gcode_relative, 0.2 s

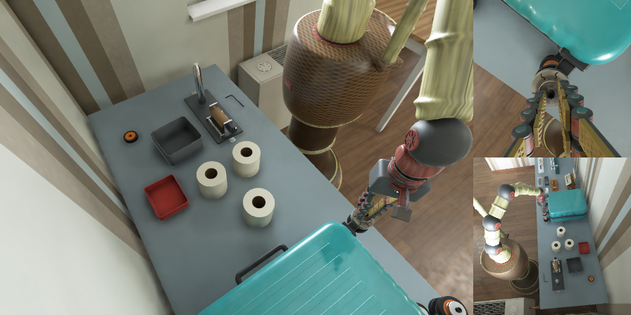R 275 594 218, -1 0 -100, 81 -58 0, 16. Base. Camera 652 736 828, -17 -54 -83, -95 32 -2

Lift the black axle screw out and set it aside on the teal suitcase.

G91 G1 X-1.8 Y1.3 Z1.3 A-0.4 B-0.4 C-18.7 S15.6
